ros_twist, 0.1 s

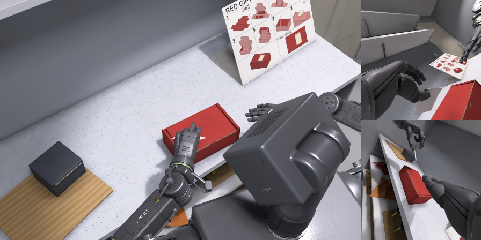R 474 -285 966, 16 23 -96, 53 80 28, 25, tips 46 87 62, 22 120 81, 3 129 85, -15 123 81, -33 103 71. L 481 -29 1046, 66 -41 -63, -53 35 -77, 23, tips 12 -20 105, 20 -56 105, 5 -55 106, -8 -34 55, -18 -32 50. Base. Camera -155 261 2021, 57 -22 -79, -35 -94 1

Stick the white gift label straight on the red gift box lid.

right_twist: {linear: {x: 0.062, y: 0.026, z: -0.034}, angular: {x: -0.02, y: 0.00, z: 0.23}}
right_gripper: {position: 0.025}
right_thumb: {thumb_x: 0.000, thumb_y: 0.000, thumb_z: 0.000}
right_index: {index_x: 0.000, index_y: 0.000, index_z: 0.000}
right_middle: {middle_x: 0.000, middle_y: 0.000, middle_z: 0.000}
right_ring: {ring_x: 0.000, ring_y: 0.000, ring_z: 0.000}
right_little: {little_x: 0.000, little_y: 0.000, little_z: 0.000}
left_twist: {linear: {x: 0.097, y: -0.132, z: -0.069}, angular: {x: 0.06, y: -0.51, z: -0.75}}
left_gripper: {position: 0.023}
left_thumb: {thumb_x: 0.000, thumb_y: 0.000, thumb_z: 0.000}
left_index: {index_x: 0.000, index_y: 0.000, index_z: 0.000}
left_middle: {middle_x: 0.000, middle_y: 0.000, middle_z: 0.000}
left_ring: {ring_x: 0.000, ring_y: 0.000, ring_z: 0.000}
left_little: {little_x: 0.000, little_y: 0.000, little_z: 0.000}
cmd_vel: {linear: {x: 0.000, y: 0.000}, angular: {z: 0.00}}
